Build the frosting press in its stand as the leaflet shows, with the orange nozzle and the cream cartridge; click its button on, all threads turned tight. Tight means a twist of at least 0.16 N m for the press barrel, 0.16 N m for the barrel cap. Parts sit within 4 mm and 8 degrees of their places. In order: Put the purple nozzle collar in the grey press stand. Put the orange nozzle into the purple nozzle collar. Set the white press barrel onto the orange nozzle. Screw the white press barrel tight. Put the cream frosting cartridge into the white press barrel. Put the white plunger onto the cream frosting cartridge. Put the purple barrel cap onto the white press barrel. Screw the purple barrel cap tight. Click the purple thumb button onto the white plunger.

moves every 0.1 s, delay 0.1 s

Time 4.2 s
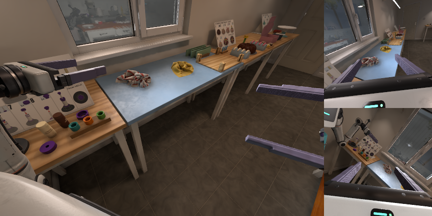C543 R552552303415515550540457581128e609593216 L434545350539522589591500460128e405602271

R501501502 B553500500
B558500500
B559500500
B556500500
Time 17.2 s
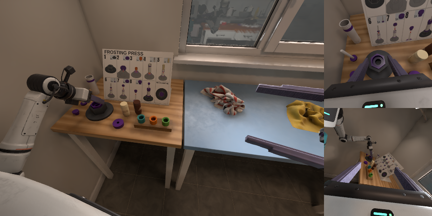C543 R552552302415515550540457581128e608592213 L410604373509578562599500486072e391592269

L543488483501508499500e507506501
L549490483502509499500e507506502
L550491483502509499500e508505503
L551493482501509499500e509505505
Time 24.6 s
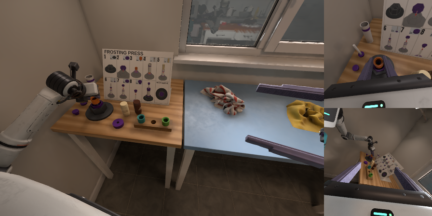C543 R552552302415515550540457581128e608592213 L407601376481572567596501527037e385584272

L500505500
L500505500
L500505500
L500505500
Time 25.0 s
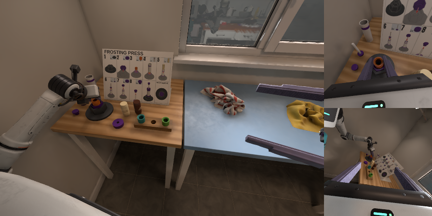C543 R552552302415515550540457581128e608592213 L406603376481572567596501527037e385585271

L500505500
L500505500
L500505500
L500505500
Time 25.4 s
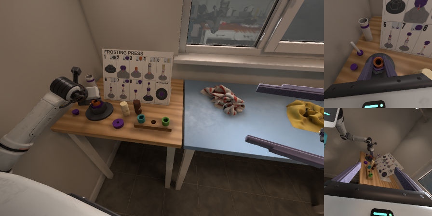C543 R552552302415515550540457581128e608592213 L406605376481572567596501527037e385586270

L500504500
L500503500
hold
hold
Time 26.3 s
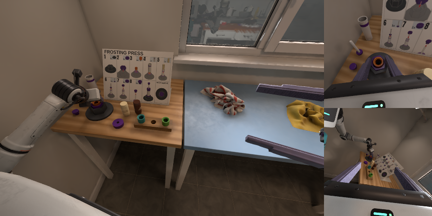C543 R552552302415515550540457581128e608592213 L406607376481572567596501527054e385586270

hold
L501490495
L500480494500500500505
L492479511501500500500
L482483531502500500509
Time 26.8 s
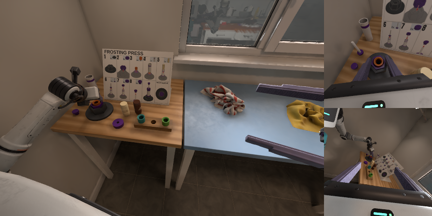C543 R552552302415515550540457581128e608592213 L406601375481572567596501527054e384584272

L476486543503500501500
L474486547504500501503
L474486548504500501500
L474487548504500501503
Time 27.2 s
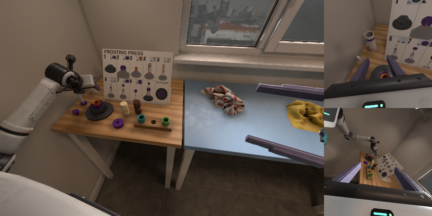C543 R552552302415515550540457581128e608592213 L395595394480569570596500527066e387578283

L476488545504500501500
L479489540
L484491530503500500500
L490494520
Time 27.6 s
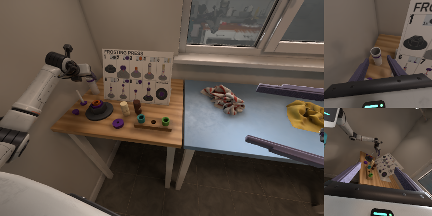C543 R552552302415515550540457581128e608592213 L385590412480566572596500527069e392572294

L495498510
L499499503501500501500
hold
hold
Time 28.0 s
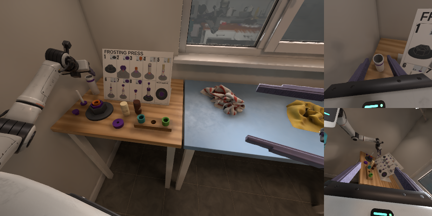C543 R552552302415515550540457581128e608592213 L383589415479565574596500527069e393571295

L498510505500500500497
L497519509500501500494
L497521511
L497519510501500500494
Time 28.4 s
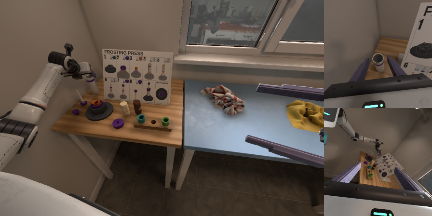C543 R552552302415515550540457581128e608592213 L382594418480565574597500526063e395572297

L498515507
L499511505
L499506503
hold
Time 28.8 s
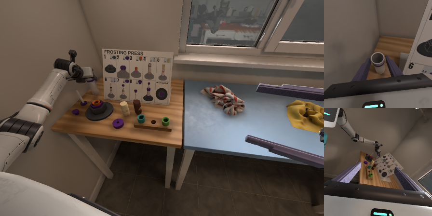C543 R552552302415515550540457581128e608592213 L382600421480564574596500526057e397573298

hold
L500499500500500500493
hold
hold
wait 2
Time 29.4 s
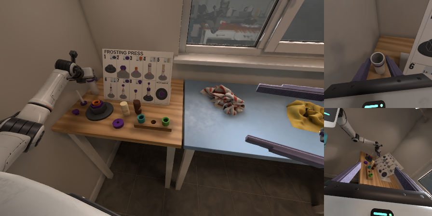C543 R552552302415515550540457581128e608592213 L382600421480564574596500526053e397573298

L500500500500500500493
hold
L500500500500500500493
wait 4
L502492494500499500500e491496495
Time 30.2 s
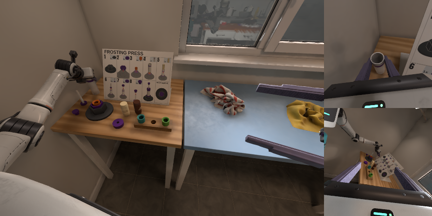C543 R552552302415515550540457581128e608592213 L382600421480564574596500526045e397573298

L505484486500498500500e483494490
L510479473500497500500e478497482
L516479462499497500500
L518479457499496500500
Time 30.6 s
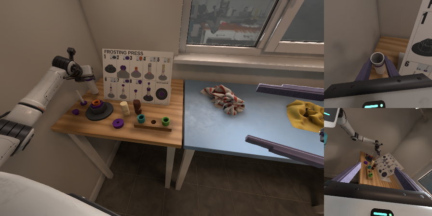C543 R552552302415515550540457581128e608592213 L385593413477564574595500530045e388572290

L518479457500495499500
L518479457500495499500
L518479457499495500500
L520480457499495500500
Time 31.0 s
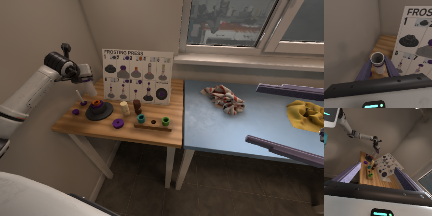C543 R552552302415515550540457581128e608592213 L393584394472564572593500536045e381570282

L522483460499496500500e493493495
L522489468499496500500e492486499
L520497478499497500500e493483502
L513504488e496491500
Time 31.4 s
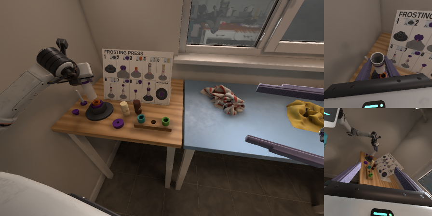C543 R552552302415515550540457581128e608592213 L403578378468564570591500542045e378565281

L506509495e499500498
L502506498e500501499
L501502500
hold
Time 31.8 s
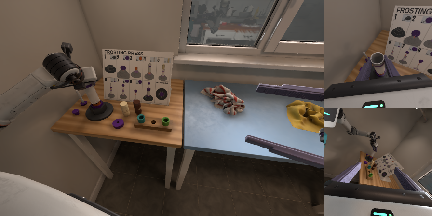C543 R552552302415515550540457581128e608592213 L406580376467564569591500542045e377565281

L500500500
hold
L500502500
L500504500501499501500
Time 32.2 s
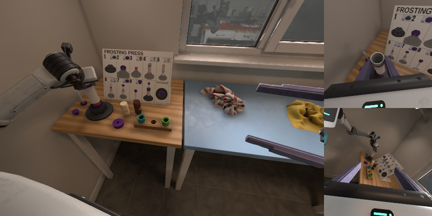C543 R552552302415515550540457581128e608592213 L406581376467564569591500542045e377565281

L500505500
L500505500500500500500
L500505500
L500505500
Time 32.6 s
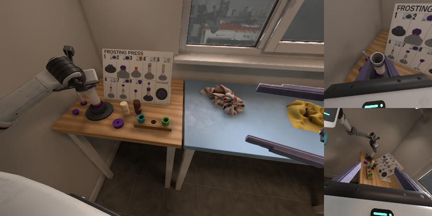C543 R552552302415515550540457581128e608592213 L406583376467564569590501543045e377565280

L500505500
L500505500
L500504500
L500505500
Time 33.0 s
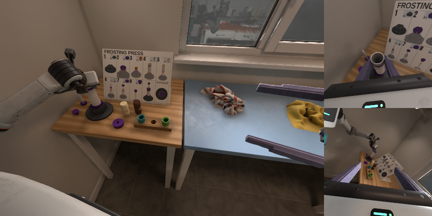C543 R552552302415515550540457581128e608592213 L406585376467564569590501543045e377566279

L500505500
L500505500
L500504500
L500503500
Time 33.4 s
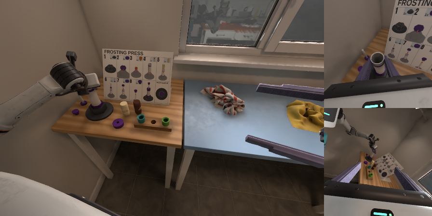C543 R552552302415515550540457581128e608592213 L406587376467564569590501543045e377566279

L500502500
hold
hold
L500502500500500500517
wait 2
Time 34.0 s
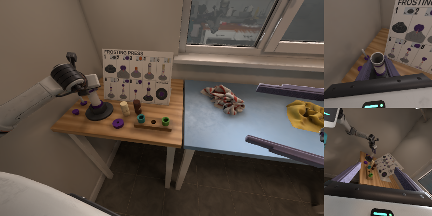C543 R552552302415515550540457581128e608592213 L406588376467564570590500543051e377567279

L500501500
hold
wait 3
L500500500495500498500
L500500500489500495500
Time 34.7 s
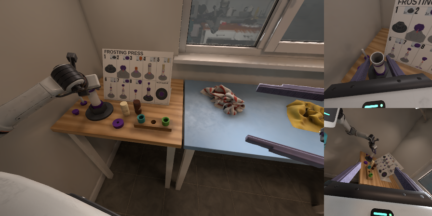C543 R552552302415515550540457581128e608592213 L406588376467565569590501543062e378567279

L501500499484500492500
L501501498480500491500e513492523
L501501498478500490500e513484526
L501500498477500489500e513481526
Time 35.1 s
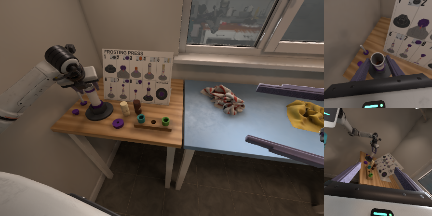C543 R552552302415515550540457581128e608592213 L406589375476584549590501543062e383563289

L501500497477500489500e515481526
L501500498478500490500e518480526
L501500498480500491500e519481524
L501500499483500492500e517480520
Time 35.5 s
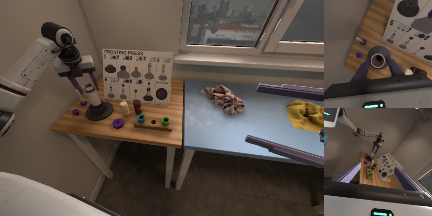C543 R552552302415515550540457581128e608592213 L406589374491598517591501543062e390555300

L500501499487500494500
L499500500492500496500
L500500500496500498500e504493504
hold
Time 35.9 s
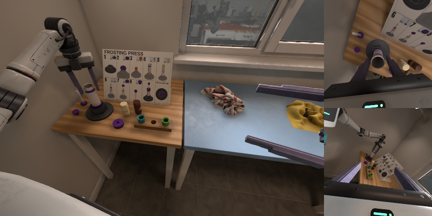C543 R552552302415515550540457581128e608592213 L407589374500600500591500542062e395550305

L499500500
hold
hold
hold
L500500500501500500495
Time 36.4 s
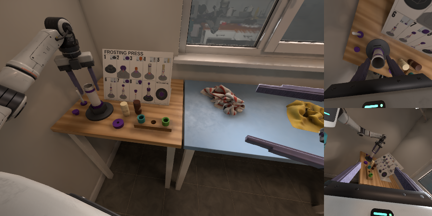C543 R552552302415515550540457581128e608592213 L407589374500600500591500542062e395549305

L499501501
L499501501500500500493
hold
L500499500500500500493
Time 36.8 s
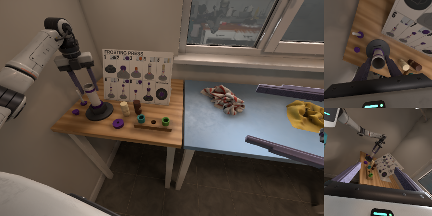C543 R552552302415515550540457581128e608592213 L406589374500600500591500542055e394549305

hold
L500500500500500500493
hold
L500500500500500500493
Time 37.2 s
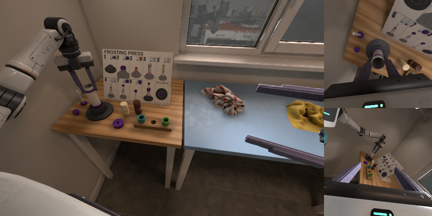C543 R552552302415515550540457581128e608592213 L406589374500600500591500542045e394549305

L500500500500502500500
L500500500500515500500e495493497
L500500500500530500500
L500500500500542500500
L500501500500549500500
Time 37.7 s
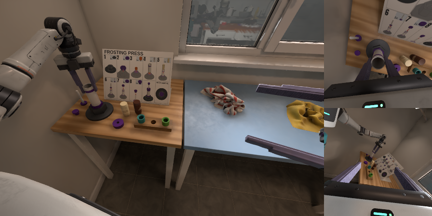C543 R552552302415515550540457581128e608592213 L406589374500600500599500512045e393547305

L500500500500551500500
L500500500500552500500
L500500500500552500500
L500501500500552500500
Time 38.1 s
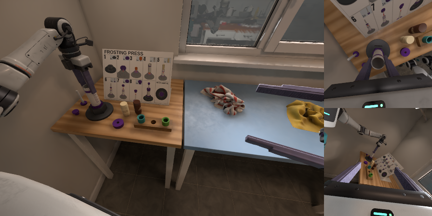C543 R552552302415515550540457581128e608592213 L406589374500600500579500439045e392545304

L499501500500552501500
L499501500500552501500
L499500500500552500500
L499500500500552500500
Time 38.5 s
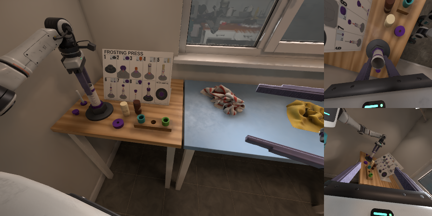C543 R552552302415515550540457581128e608592213 L407589374500600500513500401045e391544304

L499501500500552501500
L499501501500552501500
L499501501500552501500
L499501501501551501500
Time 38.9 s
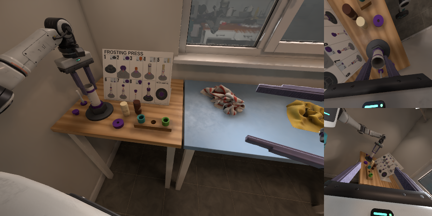C543 R552552302415515550540457581128e608592213 L406589374501600500439500421045e391543304

L499501501501548501500
L499500501501541501500
L500500501501524501500
L500500501501508501500
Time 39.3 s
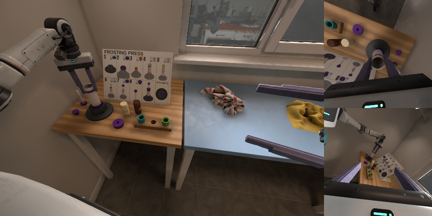C543 R552552302415515550540457581128e608592213 L406589374500600500403500475045e391543303

hold
hold
L499500501500500501512
hold
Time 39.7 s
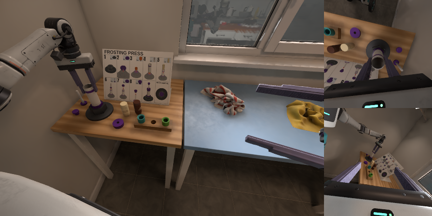C543 R552552302415515550540457581128e608592213 L407589374500600500403500477045e391543304

hold
L499500501501500500500
hold
hold
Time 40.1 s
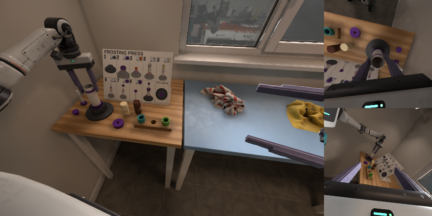C543 R552552302415515550540457581128e608592213 L406589374500600500403500477057e391543303

L501500500500491501500
L500501500500475500500
L501501500500461500500
L500500500500451500500
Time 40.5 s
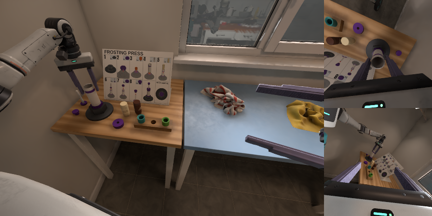C543 R552552302415515550540457581128e608592213 L406590374500600500416500446057e391543304

L500499500500446500500
L500500500500444500500
L500500500500444500500
L500500499501444500500
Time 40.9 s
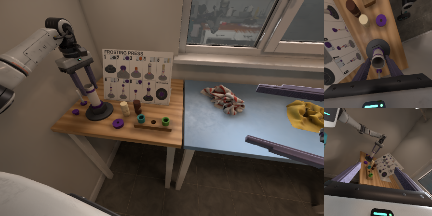C543 R552552302415515550540457581128e608592213 L406589374500600500483500401057e392544304

L500500499501444500500
L500500500500444499500
L500500501500444499500
L500500500500444500500
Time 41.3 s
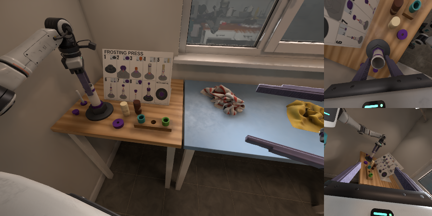C543 R552552302415515550540457581128e608592213 L406589374500600500563500422057e392545304

L500500500500444500500
L500500500500444500500
L500500500500444500500
L500500500500444500500
